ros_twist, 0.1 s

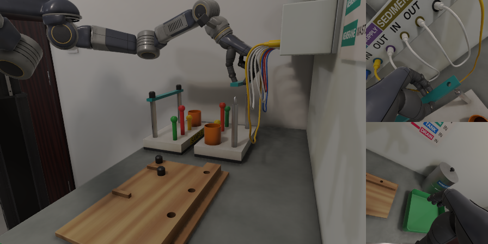R 543 -104 339, 0 0 -100, 100 0 0, 96, tips 15 -12 123, 21 106 124, 4 106 125, -13 107 122, -28 104 102. L 633 504 237, 0 1 -100, -95 -33 0, 17, tips 15 -32 124, 23 -63 125, 6 -63 125, -10 -43 56, -22 -42 51. Base. Camera 1027 -134 312, -69 68 -27, 71 71 -4

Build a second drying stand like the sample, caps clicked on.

right_twist: {linear: {x: 0.000, y: 0.000, z: 0.000}, angular: {x: 0.00, y: 0.00, z: 0.00}}
right_gripper: {position: 0.096}
right_thumb: {thumb_x: 0.000, thumb_y: 0.000, thumb_z: 0.000}
right_index: {index_x: 0.000, index_y: 0.000, index_z: 0.000}
right_middle: {middle_x: 0.000, middle_y: 0.000, middle_z: 0.000}
right_ring: {ring_x: 0.000, ring_y: 0.000, ring_z: 0.000}
right_little: {little_x: 0.000, little_y: 0.000, little_z: 0.000}
left_twist: {linear: {x: -0.007, y: 0.003, z: -0.072}, angular: {x: 0.19, y: 0.06, z: 0.00}}
left_gripper: {position: 0.002}
left_thumb: {thumb_x: 0.000, thumb_y: 0.000, thumb_z: 0.000}
left_index: {index_x: 0.000, index_y: 0.000, index_z: 0.000}
left_middle: {middle_x: 0.000, middle_y: 0.000, middle_z: 0.000}
left_ring: {ring_x: 0.000, ring_y: 0.000, ring_z: 0.000}
left_little: {little_x: 0.000, little_y: 0.000, little_z: 0.000}
cmd_vel: {linear: {x: 0.000, y: 0.000}, angular: {z: 0.00}}
